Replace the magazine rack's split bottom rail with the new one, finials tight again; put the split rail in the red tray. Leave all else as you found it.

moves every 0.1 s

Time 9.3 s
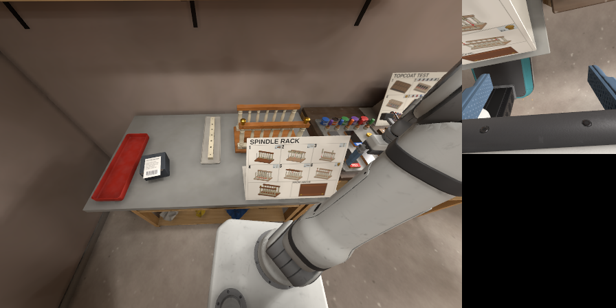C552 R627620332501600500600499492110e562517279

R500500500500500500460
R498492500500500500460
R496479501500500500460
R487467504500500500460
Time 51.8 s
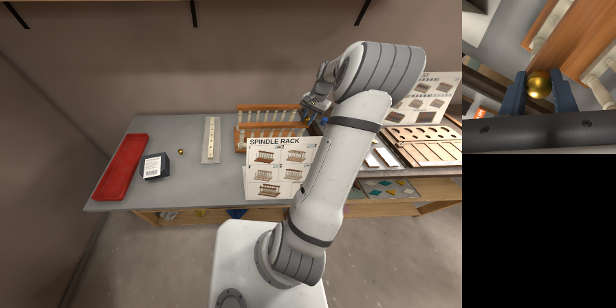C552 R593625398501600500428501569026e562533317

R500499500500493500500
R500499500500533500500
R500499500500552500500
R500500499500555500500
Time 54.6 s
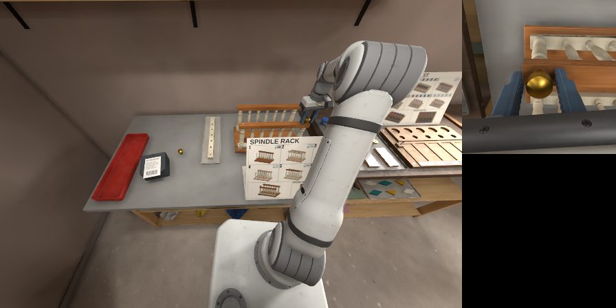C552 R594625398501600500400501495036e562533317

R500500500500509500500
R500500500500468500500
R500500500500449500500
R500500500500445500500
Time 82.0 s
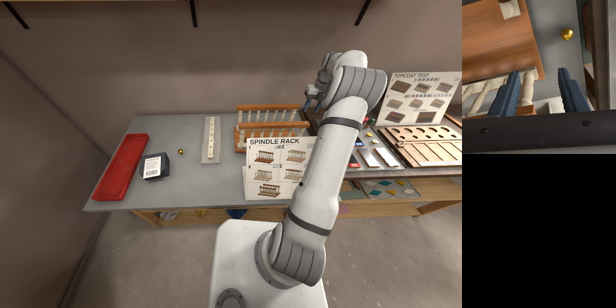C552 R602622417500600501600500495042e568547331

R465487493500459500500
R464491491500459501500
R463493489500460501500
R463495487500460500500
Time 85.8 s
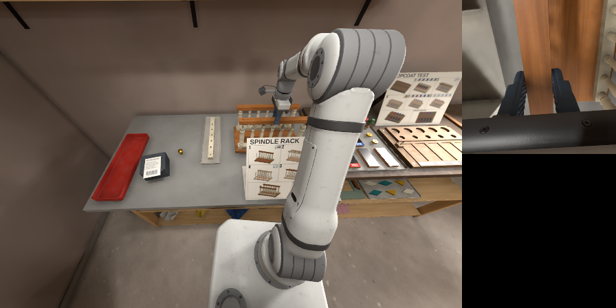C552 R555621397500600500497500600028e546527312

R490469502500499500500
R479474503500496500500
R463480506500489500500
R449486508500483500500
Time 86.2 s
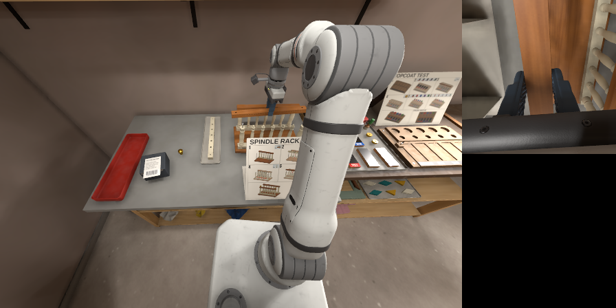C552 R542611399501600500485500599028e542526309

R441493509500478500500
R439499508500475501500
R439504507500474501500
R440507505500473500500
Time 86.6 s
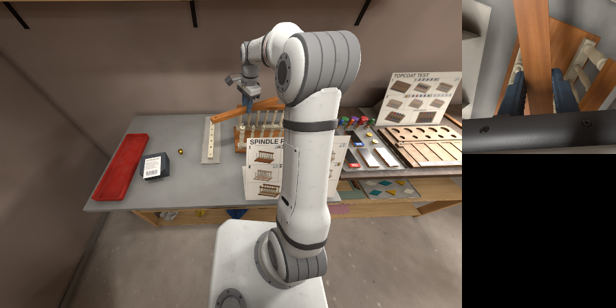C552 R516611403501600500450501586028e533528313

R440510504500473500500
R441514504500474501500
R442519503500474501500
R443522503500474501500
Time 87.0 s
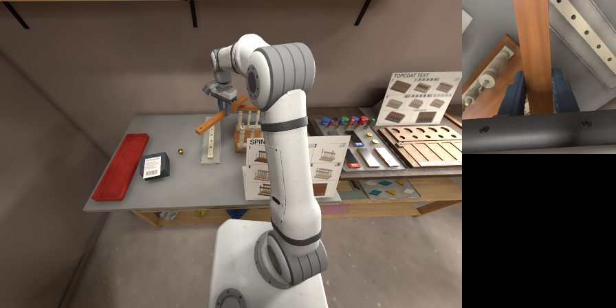C552 R490618404501600500419501559028e521534319

R445525502501474501500
R446528502501474501500
R449532501500473500500
R451536502500474500500
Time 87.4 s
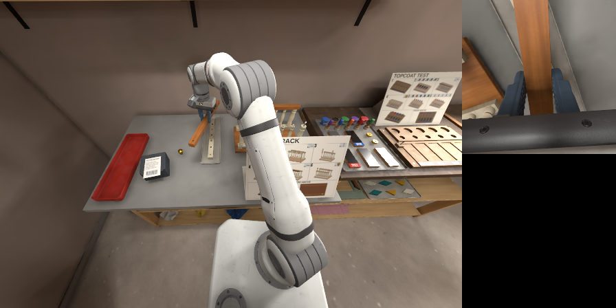C552 R467631405501600500403501522028e509543325

R454540502500477501500
R458543501500480501500
R463547501500487501500
R468550502500495500500
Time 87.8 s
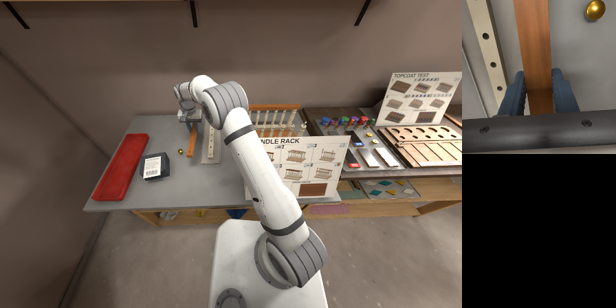C552 R449651405501600500400501497028e497557331

R476553502501499500500
R484553501
R493544500
R499533500
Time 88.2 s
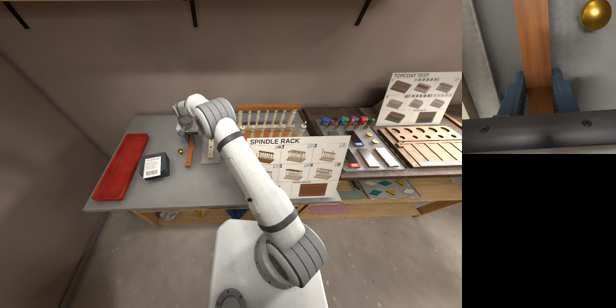C552 R443672406501600501400501497028e489570336

R501519500
R501509500
hold
hold
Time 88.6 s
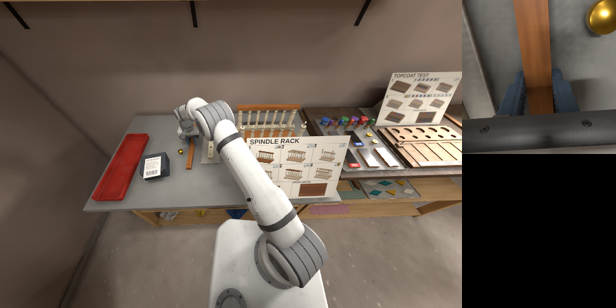C552 R443676406501600501400501497028e489573337

R500501500500500500516
hold
hold
hold
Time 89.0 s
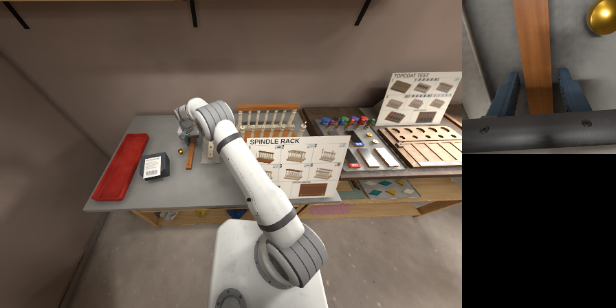C552 R443676406501600501400501497044e489574337

R500496499
R500480500
R502462500500500500488
R509452502
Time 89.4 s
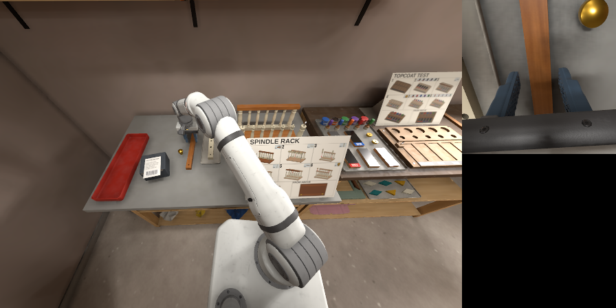C552 R443665406501600501400501497044e490569336

R519451505
R532454509
R542459511
R548464510499501500500
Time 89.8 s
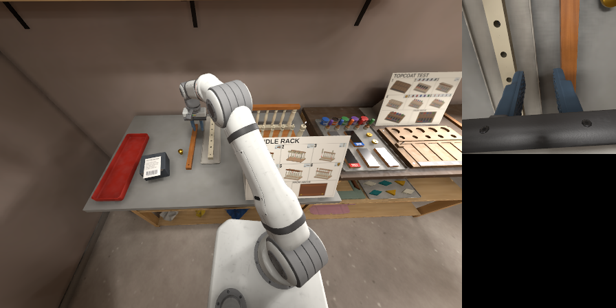C552 R458646410500600501400500497032e499557333

R551468509498503500500
R553471507496508500500
R555473506494514500500
R556476504492519500500
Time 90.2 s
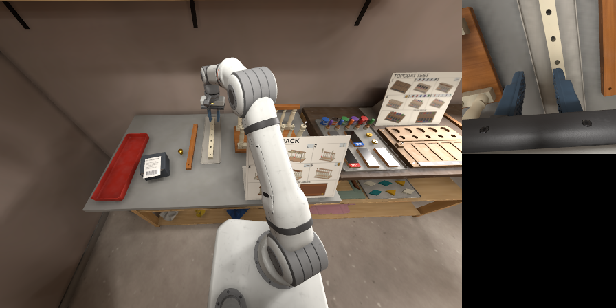C552 R482634413499600494401500513032e512549333

R556477502491523501500
R556478499490525503500
R556479498490525504500
R556481497490525504500
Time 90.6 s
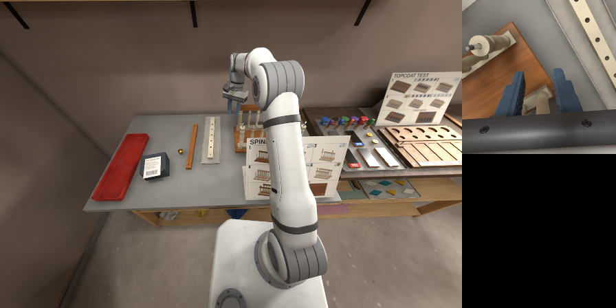C552 R507624413489598481413500548032e526546334

R555482496491525505500
R555483494492525506500
R556485492493524507500
R556487491493524507500
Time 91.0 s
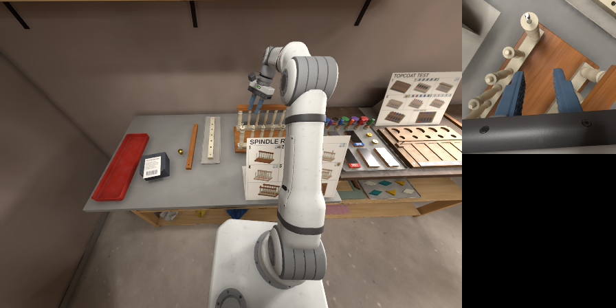C552 R531618410472593477437500577032e542543332

R556489490493525508500
R556491489494525509500
R556494488496525509500
R556496487497524509500
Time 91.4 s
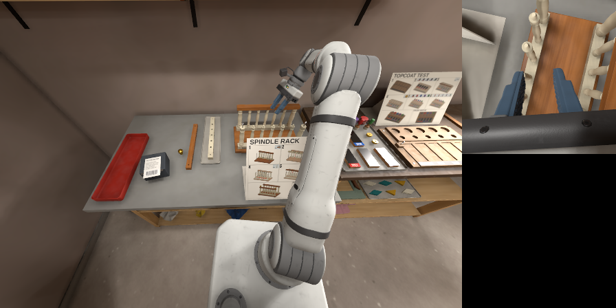C552 R556614405452586485470500596032e557540328

R555500485497523509500
R552509485498519508500
R546515486499514505500
R531520490500508503500
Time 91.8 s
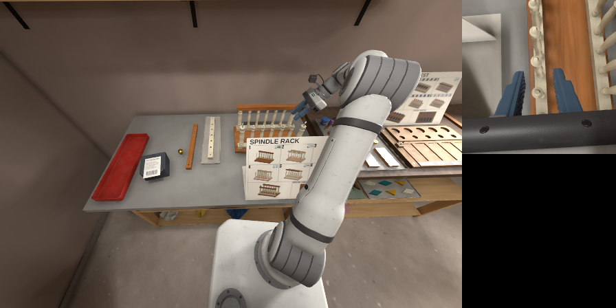C552 R577618399440580497496500600032e571540322

R516522495
R505514498
R501504499
hold
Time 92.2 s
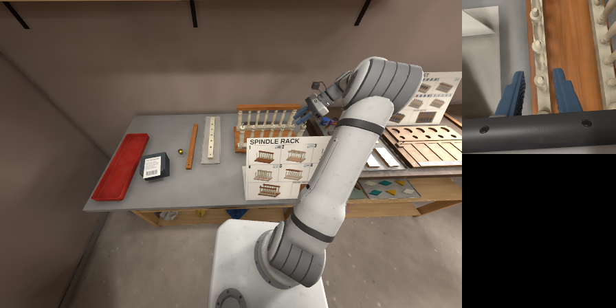C552 R580623398440580498497500600032e574541323

R500500500
R499502501
R499511500
R500522500
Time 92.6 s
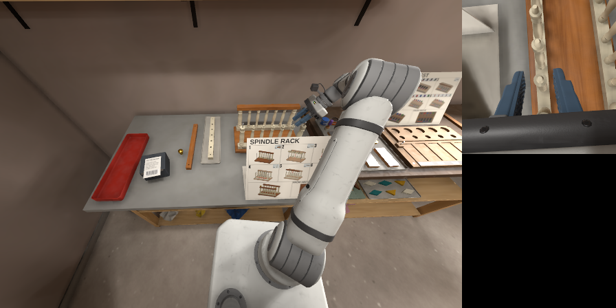C552 R580627398440580498497500600032e574542324

R500526500
R500524500
R499516500500501499500
R500508500
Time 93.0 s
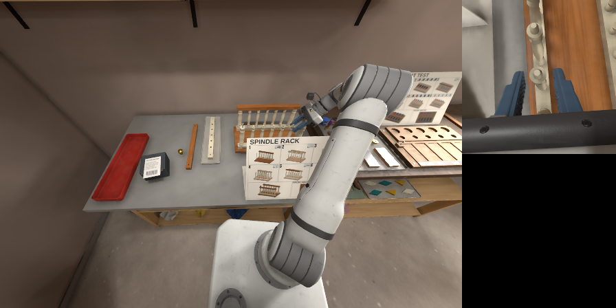C552 R580636398440580498497500600032e575545326

R500502500500500500500
hold
hold
R500499500500500500468
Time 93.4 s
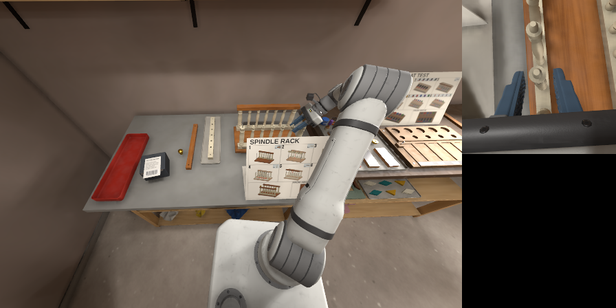C552 R580636398440580498497501600032e575545327

hold
hold
hold
R500500499
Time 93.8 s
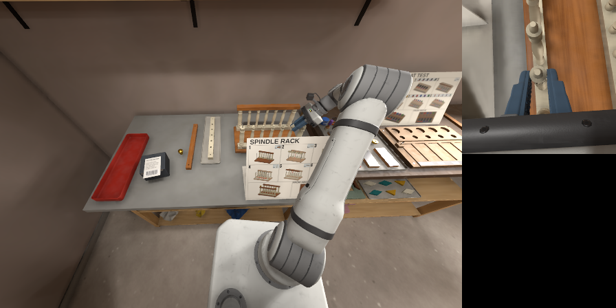C552 R580636398440580498497501600017e575545327

hold
hold
hold
R500483500
R500465500500500499500
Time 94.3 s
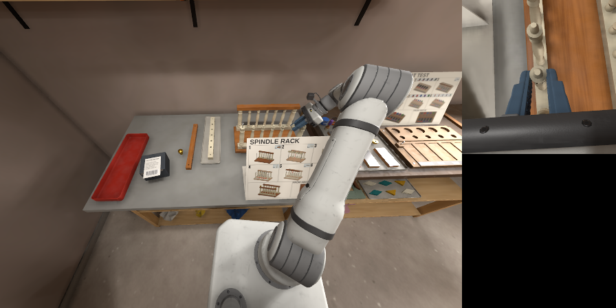C552 R580633398440580498497501600016e575544325

R498450498500498497500
R496444496500495494500
R491443492501492488500
R484446487502488482500
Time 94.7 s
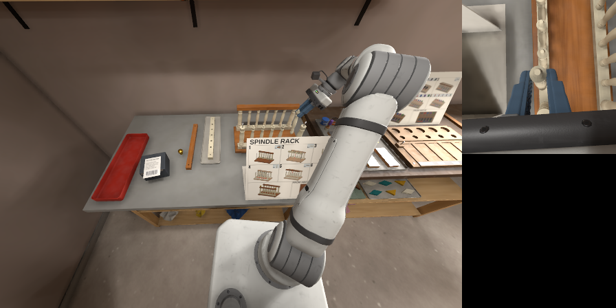C552 R578610396449586495491500600016e568535318

R474453482504486479500
R465463479505485479500
R458476476506485479500
R453487476507485478500
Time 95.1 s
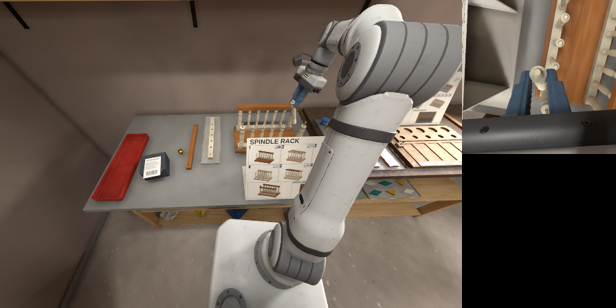C552 R564594387480598494469499595016e551522302

R450497476508485479500
R449504477509485480500
R449510479510485481500
R449514481512485481500
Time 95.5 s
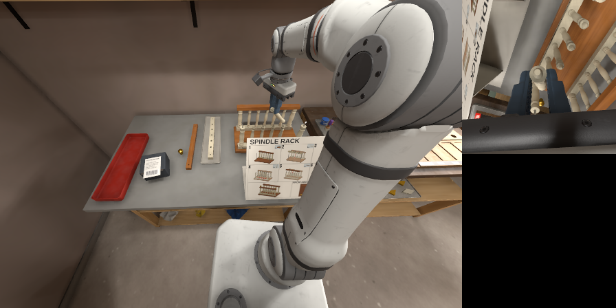C552 R541595378512599507448500586016e540516283

R450517482513485482500
R450518483514485483500
R450520484515485484500
R449522485516485485500
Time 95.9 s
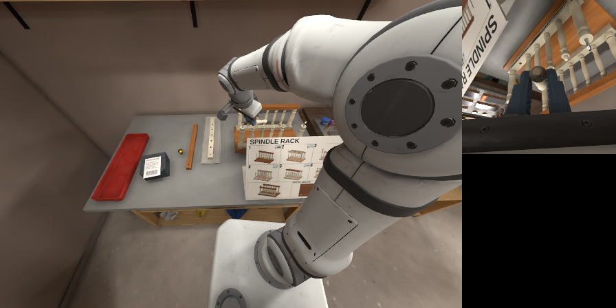C552 R519603370534588533430500572016e536514273

R449523485517485485500
R449523485517485486500
R449525484516486489500
R450526484514488492500
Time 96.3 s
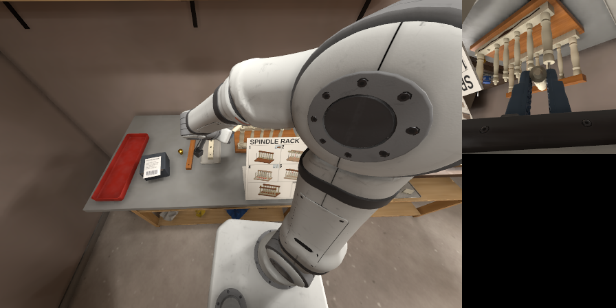C552 R496613363540568561416500554016e526516276

R450528483510492495500
R451530481505496497500
R452532480
R453533479
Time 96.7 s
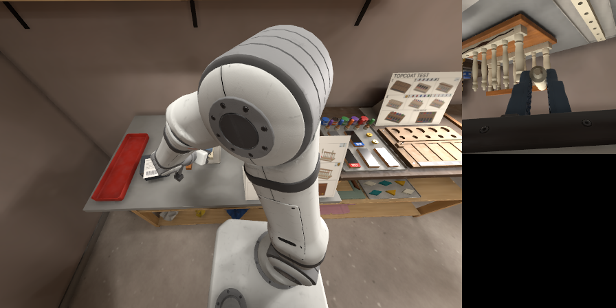C552 R474627355538560571412500547016e506522282

R454534478
R455535477
R456536477
R457537476
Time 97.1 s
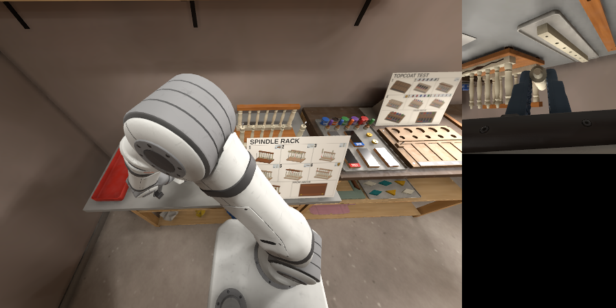C552 R454642345538560571412500548016e485533283

R458538475
R459538474
R463537474
R468535475
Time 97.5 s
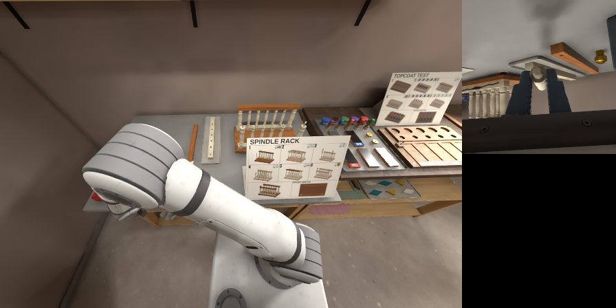C552 R436659333538560570412500548016e467548279

R477529481
R486522488
R494520495
R499521498
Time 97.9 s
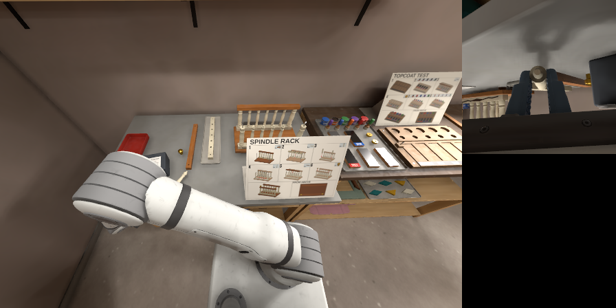C552 R429670327538560570412500548016e459558276

R500516500
R500508500
R500503500
hold
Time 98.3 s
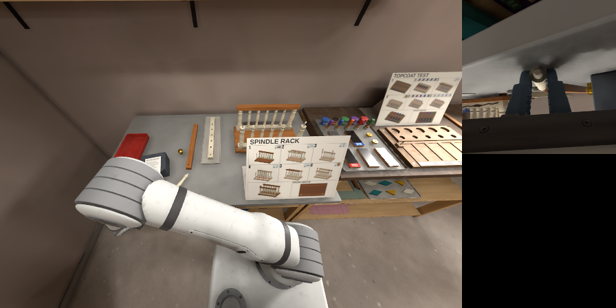C552 R429675327538560570412499547016e457561276

hold
R500500500
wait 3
R500500500500500500510
R500500500500500500504
hold
hold
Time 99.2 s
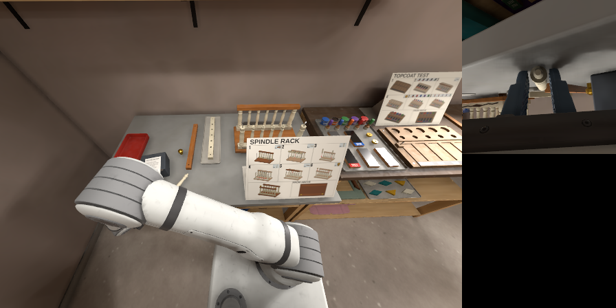C552 R429675327538560570412500547020e457561276

R500500500500500500516
hold
hold
hold
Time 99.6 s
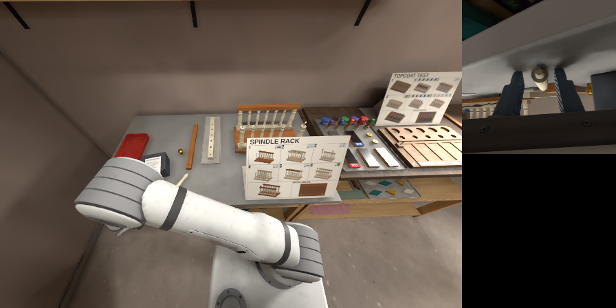C552 R429675327538560570412500547036e457561276

R500492500
R500475500
R504460502500501500496
R512456508499502501500
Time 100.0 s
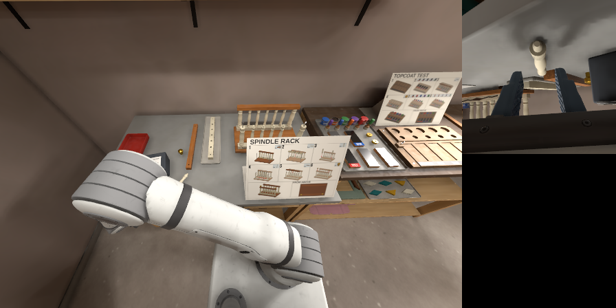C552 R430665327538560570412500548036e461554276

R521459516496504502500
R533464523493507504500
R541469528490511507500
R545474529487514509500
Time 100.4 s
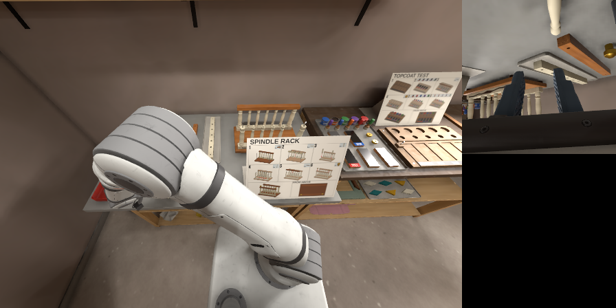C552 R443649337540569560418499557032e478538282

R547477529486516511500
R547479529487517512500
R547480528487517513500
R547481528488516514500
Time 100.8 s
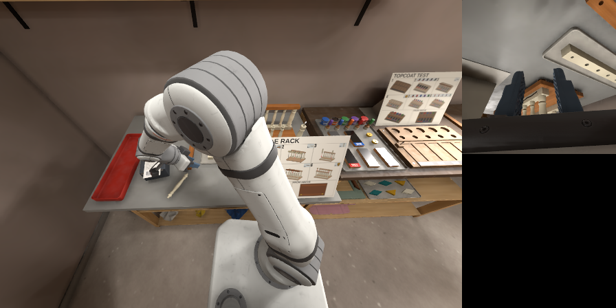C552 R464640349537586533434499575032e499527290

R547481528489516514500
R548481527490517515500
R547482527491517516500
R548483527492516516500
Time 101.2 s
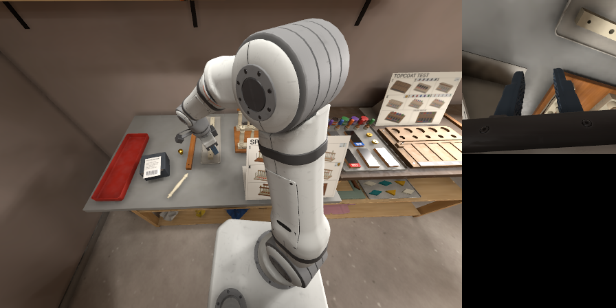C552 R485631362521597511455499589032e518521293

R548483526493516516500
R549483526494516517500
R549483526495517517500
R550485525496517517500
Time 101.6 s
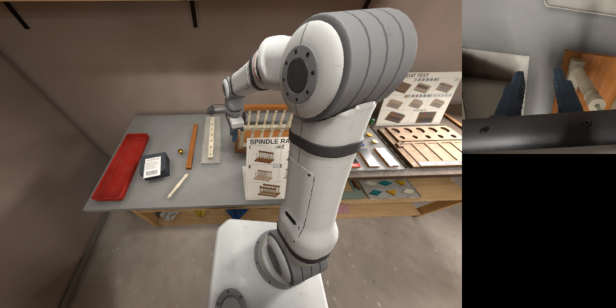C552 R506624373496600499479500598032e531520295

R550486525497516518500
R552486525499516518500
R553487525500517518500
R553489524501517518500
